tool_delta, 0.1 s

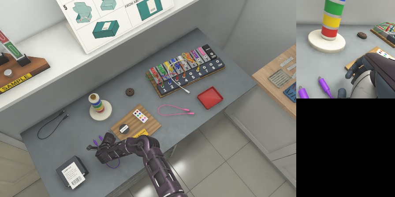R -268 1218 313, -35 93 15, 38 0 92, 12, tips 14 22 91, 14 56 92, 6 37 62, -8 34 55, -18 33 50. Base. Camera 1261, -2 91 42, 100 2 0

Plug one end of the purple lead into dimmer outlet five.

R504499509500500500501t500500501i500500500m500500500r500500500l500500499 B500500500
